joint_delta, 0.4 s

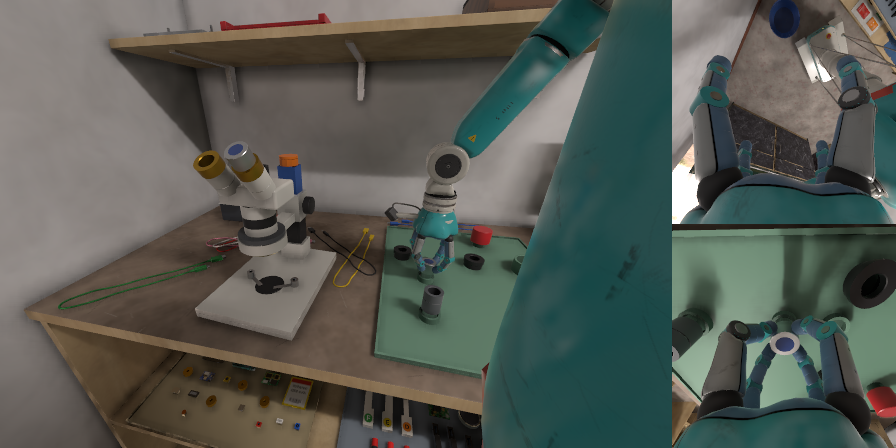R joints 73 101 -127 110 -93 33 -48, 248 -554 48, 0 0 -100, -36 -93 0, 27, tips 0 -19 123, 20 0 123, 0 21 123, -20 0 123. L joints 99 76 -57 103 -60 116 -16, 373 302 486, -5 1 -100, 28 -96 -2, 126, tips 0 73 123, 73 0 123, 0 -73 123, -73 0 123. Torso joints 534. Base. Head -53 24. Camera 132 -74 342, 55 -73 -41, -80 -61 0

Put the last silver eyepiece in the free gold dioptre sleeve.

R534549526541495564500485t500514493i479500490m500481491r521500489 B500500500
